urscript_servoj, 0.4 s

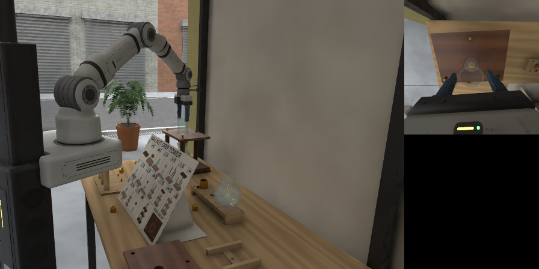R joints -8 52 70 0 58 30, 727 89 994, 0 0 -100, -38 -92 0, 72. Torso joints 599. Base. Camera -591 -984 1293, 79 57 -22, 59 -81 3
servoj([-0.1322, 0.9157, 1.2177, -0.0005, 1.0109, 0.5247])
rq_move(89)
set_torso([0.599])
set_base([0.000, 0.000, 0.0000])

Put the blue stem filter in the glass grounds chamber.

servoj([-0.2075, 0.7835, 1.2966, -0.0041, 1.0653, 0.5300])
